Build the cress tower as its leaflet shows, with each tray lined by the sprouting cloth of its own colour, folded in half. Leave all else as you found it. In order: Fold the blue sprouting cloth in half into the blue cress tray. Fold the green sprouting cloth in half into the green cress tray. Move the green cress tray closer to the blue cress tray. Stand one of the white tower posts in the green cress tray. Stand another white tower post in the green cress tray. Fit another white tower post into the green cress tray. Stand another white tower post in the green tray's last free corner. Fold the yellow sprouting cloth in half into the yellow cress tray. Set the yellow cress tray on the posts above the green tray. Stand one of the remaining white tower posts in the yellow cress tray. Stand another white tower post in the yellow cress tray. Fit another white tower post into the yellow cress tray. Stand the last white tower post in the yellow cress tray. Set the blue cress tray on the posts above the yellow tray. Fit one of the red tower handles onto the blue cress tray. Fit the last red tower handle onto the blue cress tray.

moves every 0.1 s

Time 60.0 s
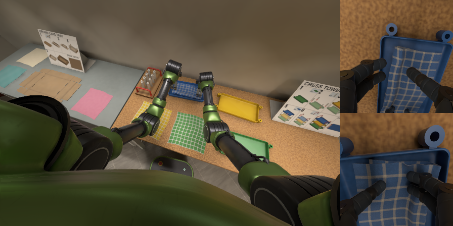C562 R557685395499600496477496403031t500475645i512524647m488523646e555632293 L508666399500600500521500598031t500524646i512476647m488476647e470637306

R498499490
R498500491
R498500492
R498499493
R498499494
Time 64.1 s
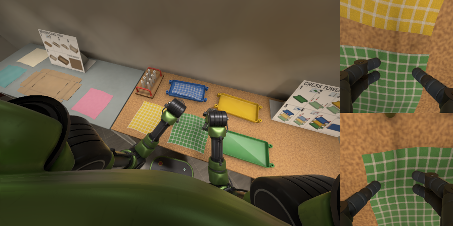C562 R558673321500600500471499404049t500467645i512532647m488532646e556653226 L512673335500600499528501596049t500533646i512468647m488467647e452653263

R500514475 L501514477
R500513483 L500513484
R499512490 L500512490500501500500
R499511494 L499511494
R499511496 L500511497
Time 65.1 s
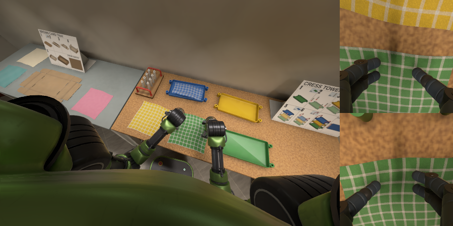C562 R558682314500600499471499404049t500467645i512532647m488532646e557651215 L512683328500600499530501595049t500533646i512468647m488467647e446653257

R499509498 L500509498
R500508499 L500509499
R500507499500501500500 L500507499
R500506499 L500506499
R500505499 L499505499
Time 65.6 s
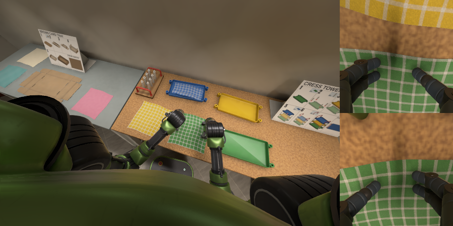C562 R558686314500600499470499405049t500467645i512532647m488532646e557651214 L512687328500600499530501595049t500533646i512468647m488467647e445653256

R500504499 L499504499
R500503499 L499503499
hold
hold
Rt500504500i500495500m500496500 Lt500495500i500504500m500504500
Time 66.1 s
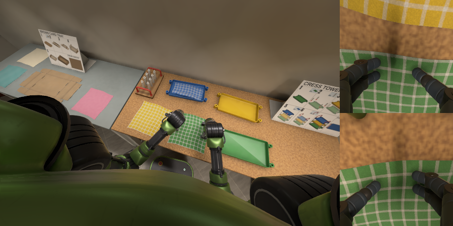C562 R558687314500600499470499405048t500467645i512532647m488532646e557651213 L512687328500600499530501595049t500533646i512468647m488468647e445653256

Rt500505500m500495500 Li500505500m500505500
Ri500495500 Lt500494500m500505500
Rt500505500i500494500m500495500 Lt500494500i500505500m500505500
Rt500505500m500495500 Lt500494500i500505500m500505500
Rt500505500i500494500m500495500 Lt500494500i500505500m500505500
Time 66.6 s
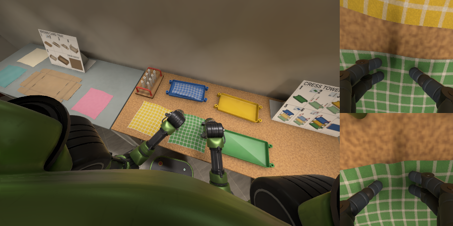C562 R558687314500600499470499405040t500470646i512527647m488526646e557651213 L512687328500600499530501595040t500529646i512470647m488474647e445653256

Rt500505500i500494500m500495500 Lt500493500i500506500m500505500
Rt500501500i500494500m500495500 Lt500493499m500505500
Ri500494499m500495500 Lt500493499i500506500m500505500
Ri500493499m500495500 Lt500493499i500506499m500505500
Rm500495500 Lt500494500i500506500m500505500
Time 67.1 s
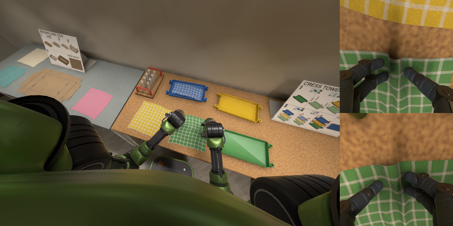C562 R558687314500600499470499405031t500470646i512519647m488518646e557651213 L512687328500600499530501595025t500519645i512473647m488482647e445653256

Ri500495500m500495500 L500502500t500495500i500506500m500505500
Ri500495500m500495500 Lt500495500i500501500m500505500
Ri500495500m500495500 Lt500495500m500505500
Ri500495500m500495500 Lt500495500m500505500
Ri500495500m500495500 Lt500495500m500506500
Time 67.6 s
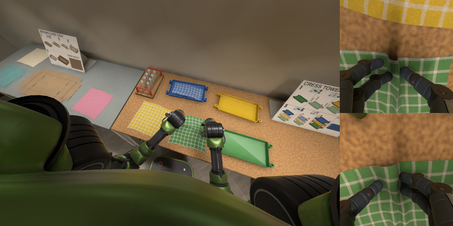C562 R558687314500600499470499405024t500470646i512512647m488511647e557651213 L512687328500600499530501595017t500514646i512472647m488488647e445653257

Ri500495500m500495500 Lt500494500i500501500m500506500
Ri500495500m500495500 Lt500494499m500506499
Ri500495500m500495500 Lt500493499m500502499
Ri500495500m500495500 Lt500494499
Ri500494500m500494500 Lt500495500
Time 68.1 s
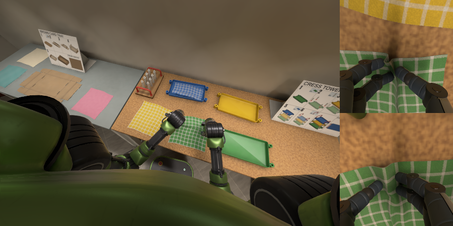C562 R558687314500600499470499405019t500470646i512507647m488506647e557651213 L512687328500600499530501595008t500506645i512473647m488490647e445653257

Ri500494500m500494500 Lt500495500
Rt500507498i500494497m500495497 Lt500495497i500506499m500506498
R500502500t500520493i500485492m500485492 Lt500483490i500516496m500516494
Rt500531487i500477486m500478486 Lt500474481i500526491m500524488
Rt500529486i500479487m500479487 Lt500472480i500525490m500527486
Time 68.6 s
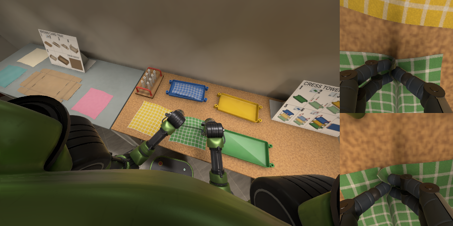C562 R558688313500600499470499405000t500483642i512496643m488495643e557651213 L512687328500600499530501595000t500501644i512484644m488490647e445653256

Ri500482489m500482489 Li500517493
Rt500523489
hold
Rm500482489
hold
hold
Ri500482489
hold
Rt500524488
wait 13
R500499500 L499500499
R500497500 L499499499
R500495500 L499496499
R500493499 L499493499
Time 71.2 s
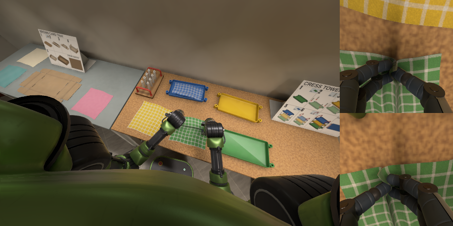C562 R558687314500600499470499405000t500483642i512494643m488494643e557651213 L512687328500600499530501595000t500501643i512486643m488490647e445653256

R500491499501500500500 L499490499
R500489499 L499489499
R500488499 L499488500501500500500
R500488499 L499488500
R500489499 L499489500
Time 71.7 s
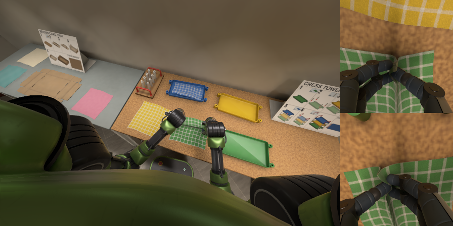C562 R558683313500600500470500405000t500483642i512494643m488494643e557651214 L512683328500600500530500595000t500501643i512486643m488490647e445653257

R500490499 L500490499
R500491499 L500492499
R500493499501500499500 L499493499
hold
hold
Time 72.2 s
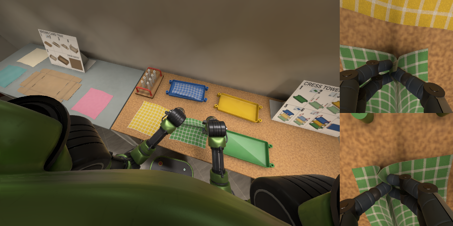C562 R558680313500600500470500405000t500483642i512494643m488494643e557651214 L512680328500600500530500595000t500501643i512486643m488490647e446653257

R500499499500500500500
hold
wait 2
R500497499 L500498499
R500495499 L500496499
R500492499 L499492499
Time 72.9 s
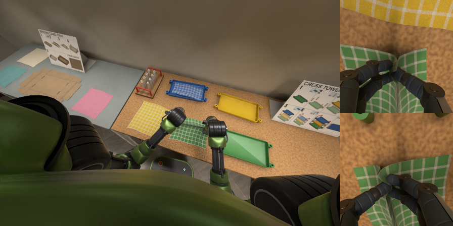C562 R558679313500600500470500404000t500483642i512494643m488494643e557651215 L512679328500600500530500595000t500501643i512486643m488490647e446653258

R500490499 L499490500
R500487500 L499487500
R499485500 L499485500
R499482500 L499483500
R499479500 L499481500
